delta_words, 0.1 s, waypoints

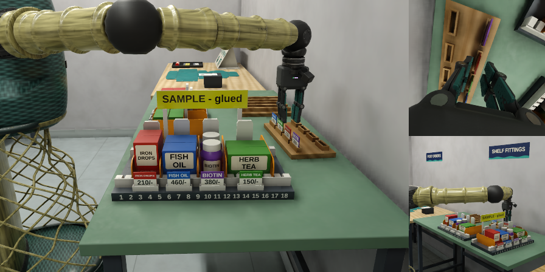R 255 286 998, 0 100 0, -100 0 -9, 28. Base. Camera 384, 0 33 94, 100 1 0

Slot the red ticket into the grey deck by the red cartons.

R down 15 B500500500
